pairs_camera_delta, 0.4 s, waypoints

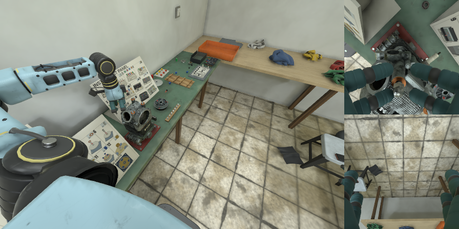R 482 173 285, 17 40 90, -85 -39 34, 112, tips 19 -66 131, 19 66 131, -19 66 131, -19 -66 131. L -245 -30 613, 0 66 75, -29 -72 63, 18, tips 18 17 109, 19 -17 109, -19 -17 109, -19 17 109. Base. Head 31 49. Camera 1466, 0 -66 -75

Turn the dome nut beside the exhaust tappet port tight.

R: position x=-1 y=+0 z=-1 rotation rx=+0.0 ry=+0.1 rz=-0.1 thumb thumb_x=+0 thumb_y=+0 thumb_z=+0 index index_x=+0 index_y=+0 index_z=+0 middle middle_x=+0 middle_y=+0 middle_z=+0 ring ring_x=+0 ring_y=+0 ring_z=+0 | L: position x=-19 y=+5 z=-4 rotation rx=+0.2 ry=+0.0 rz=+0.0 grip=-1 thumb thumb_x=+0 thumb_y=+0 thumb_z=+0 index index_x=+0 index_y=+0 index_z=+0 middle middle_x=+0 middle_y=+0 middle_z=+0 ring ring_x=+0 ring_y=-1 ring_z=+0 | base forward=+0 left=+0 turn_left=+0.0
